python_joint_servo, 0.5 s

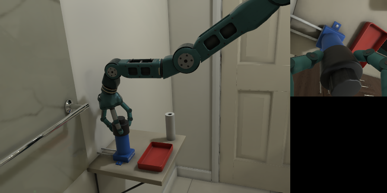R joints -9 48 43 -5 -66 -169, 621 82 140, -25 0 -97, -97 1 25, 60, tips 0 -38 151, 33 19 152, -35 20 152. Torso joints 844. Base. Camera 124 935 618, 38 -86 -34, -92 -38 -8
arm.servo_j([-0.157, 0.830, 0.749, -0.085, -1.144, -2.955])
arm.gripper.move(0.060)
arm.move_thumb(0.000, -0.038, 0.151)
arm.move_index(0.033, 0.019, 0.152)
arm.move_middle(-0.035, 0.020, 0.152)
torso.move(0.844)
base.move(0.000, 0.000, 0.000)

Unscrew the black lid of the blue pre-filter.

arm.servo_j([-0.156, 0.839, 0.736, -0.084, -1.148, -2.942])
arm.gripper.move(0.063)
arm.move_thumb(0.000, -0.039, 0.151)
arm.move_index(0.034, 0.020, 0.152)
arm.move_middle(-0.036, 0.021, 0.152)
